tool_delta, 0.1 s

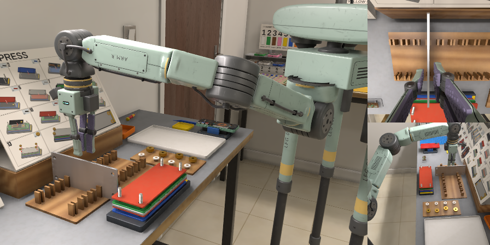R -240 329 800, 0 100 0, 45 0 89, 18. Base. Camera 1306, 1 31 95, 100 -3 0

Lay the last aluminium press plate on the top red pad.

R501499507500500500500 B500500500
